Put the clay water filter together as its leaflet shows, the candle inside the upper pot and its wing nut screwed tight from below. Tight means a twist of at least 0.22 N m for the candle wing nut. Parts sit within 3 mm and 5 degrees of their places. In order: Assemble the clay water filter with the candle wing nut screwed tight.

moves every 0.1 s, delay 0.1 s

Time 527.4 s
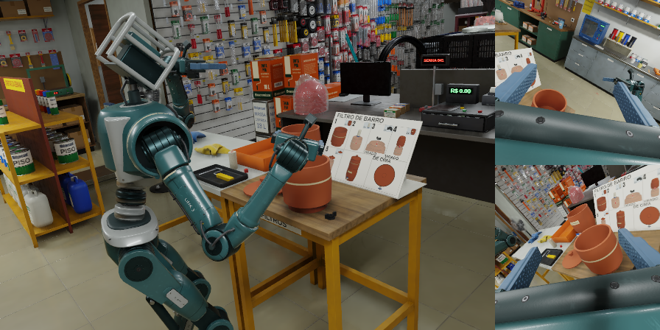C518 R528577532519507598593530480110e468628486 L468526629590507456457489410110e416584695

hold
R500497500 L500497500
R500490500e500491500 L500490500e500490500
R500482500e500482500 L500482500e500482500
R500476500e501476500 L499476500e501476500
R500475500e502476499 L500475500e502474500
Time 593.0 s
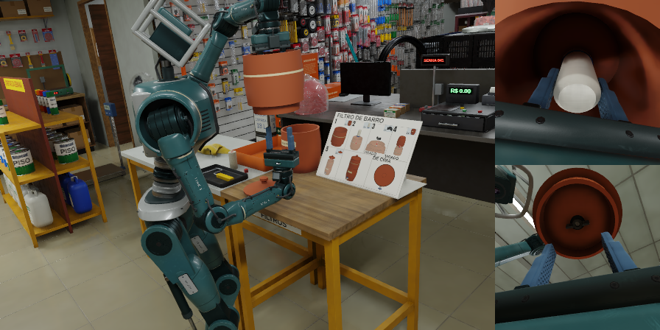C518 R516576574500400500585500447066e457629527 L515536573500600500598500522053e480489639

hold
hold
R498491499500500500492
R498481498e496501502
R498470497
R498464498
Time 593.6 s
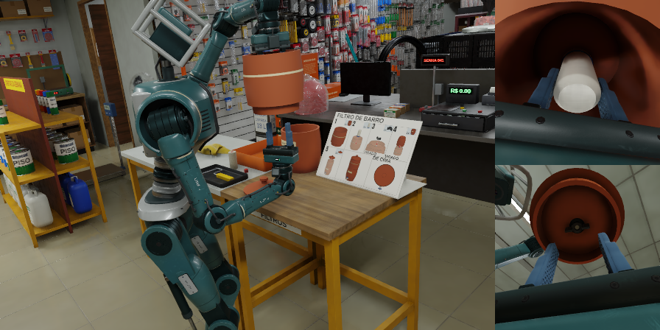C518 R516569573500400500585500447058e456629527 L515536573500600500598500522053e480489639

R498466499
R498474499
R499483499
R499489500
R499494500
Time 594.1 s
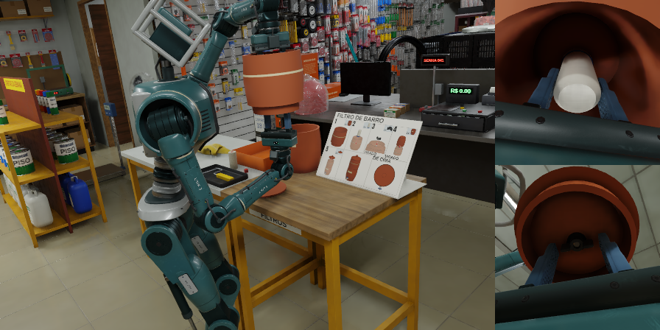C518 R515557572500400500585500447058e457629528 L515536573500600500598500522053e480489639

hold
hold
hold
R499500501500500500476
R498500502
hold
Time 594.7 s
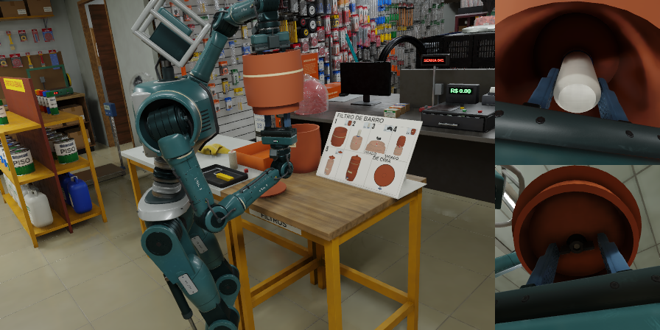C518 R515556573500400500585500447047e457629529 L515536573500600500598500522053e480489639

hold
R499500500
R499500500500496500500 L499494500499503500500
R499500500500476500500e510498486 L499494500499523500500
R499499500500455500500 L498493500499545500500
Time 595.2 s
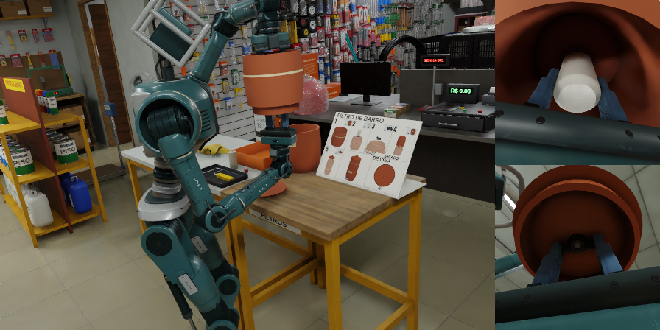C518 R515556573500400500591500459045e458628526 L515536573500600500600500510053e481490640

R500499500500444500500 L499493500499555500500
R500500500499443500500e522491474 L499494500499557500500
R499500500499442500500 L498494500499558500500
R499499500499442500500e523488476 L498494500500558500500
R499499500500443500500 L498494500500558500500
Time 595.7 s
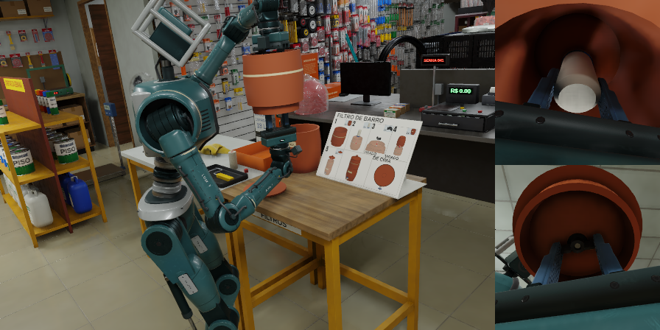C518 R515556573500400500582500557045e469624514 L515536573500600499561500420053e490497642

R499499500499443500500e523486480 L498494501500559500500e512512501
R499499500499442500500 L498494501500559500500e511512500
R499499499500443500500 L498494501500558500500e509510500
R499499499500442500500 L498494501500558500500e504505499
R499499499500442500500 L498494501501558499500e499500499
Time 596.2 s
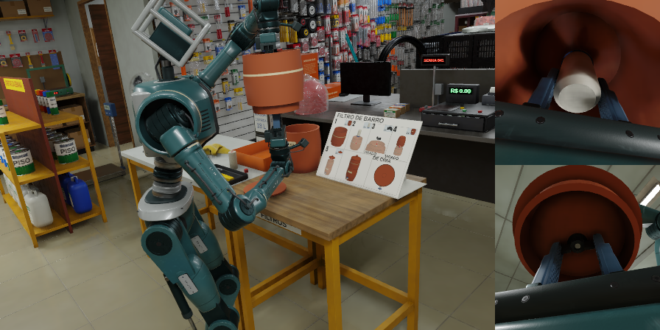C518 R515556573501400501491501600045e481616505 L515536573500600498461498408053e495503643

R499499499501443500500 L498494502501558499500e499500499
R499499498501443500500 L498494502501558499500e498498499
R499499498501442500500 L498494502501558500500e499498499
R499498498501442500500 L498493502501559499500e498498498
R499499498501442500500 L498494502502559499500e497497498
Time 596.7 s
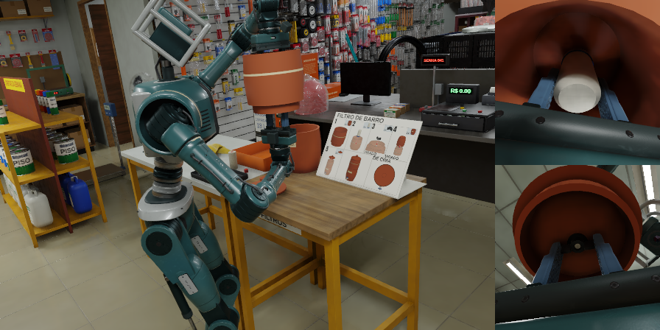C518 R515556573500400501410500543045e490607501 L515536573500600498401500488053e496503643

R499499498501443500500 L498494502502558499500e499499498
R499499498502442500500 L498494502502558500500e498497498
R498499499501442500500 L498494502502558500500e496496498
R498499499501442500500 L498494502502558500500e498498498
R498498499501442499500 L498493502502558500500e498498497
